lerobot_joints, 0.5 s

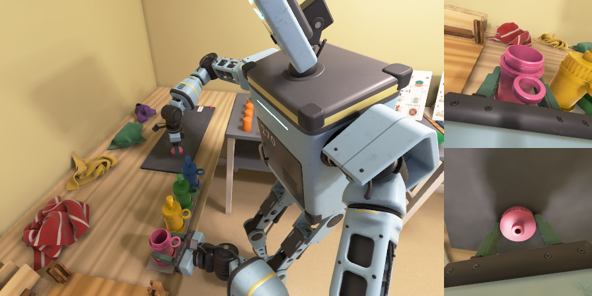R joints 94 76 -105 110 76 -64 -137, 375 -424 28, 0 0 -100, -9 -100 0, 59. L joints 64 44 -92 107 -54 -34 -70, 501 77 71, 78 -60 -17, -61 -79 -1, 58. Torso joints 471. Base. Camera 445 464 718, -26 -75 -61, -95 32 1
{"right_j1.pos": 93.7, "right_j2.pos": 76.5, "right_j3.pos": -105.2, "right_j4.pos": 110.4, "right_j5.pos": 75.7, "right_j6.pos": -64.0, "right_j7.pos": -137.4, "right_grip.pos": 54, "left_j1.pos": 64.0, "left_j2.pos": 44.0, "left_j3.pos": -91.9, "left_j4.pos": 107.1, "left_j5.pos": -53.5, "left_j6.pos": -34.1, "left_j7.pos": -69.7, "left_grip.pos": 52, "t1.pos": 470.6, "forward.pos": 0.0, "left.pos": 0.0, "turn_left.pos": 0.0}

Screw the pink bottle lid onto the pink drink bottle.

{"right_j1.pos": 94.9, "right_j2.pos": 76.7, "right_j3.pos": -104.2, "right_j4.pos": 111.5, "right_j5.pos": 76.5, "right_j6.pos": -66.1, "right_j7.pos": -138.4, "right_grip.pos": 46, "left_j1.pos": 63.9, "left_j2.pos": 44.0, "left_j3.pos": -91.9, "left_j4.pos": 107.1, "left_j5.pos": -53.6, "left_j6.pos": -34.1, "left_j7.pos": -69.6, "left_grip.pos": 43, "t1.pos": 470.6, "forward.pos": 0.1, "left.pos": 0.0, "turn_left.pos": 0.0}
